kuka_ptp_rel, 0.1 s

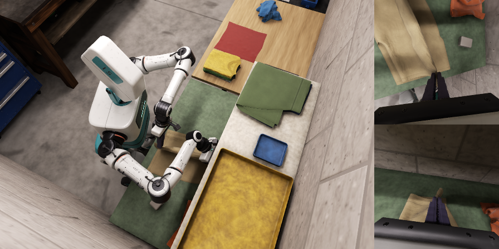R joints 105 34 -109 109 -132 82 -79, 606 -197 109, 72 -26 -64, -34 -94 0, 3. L joints 112 3 -88 110 -67 66 -94, 245 -137 143, -11 -32 -94, -31 -89 34, 7. Torso joints 238. Base. Camera 447 -559 1298, -6 43 -90, 99 11 -1

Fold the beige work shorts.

R: PTP_REL {A1 -0.63, A2 0.52, A3 -0.55, A4 0.39, A5 -0.87, A6 -0.08, A7 0.76}
R: GRIP(0.7)
L: PTP_REL {A1 -0.33, A2 -1.53, A3 -1.38, A4 -0.43, A5 -1.06, A6 -1.66, A7 0.68}
L: GRIP(7.2)
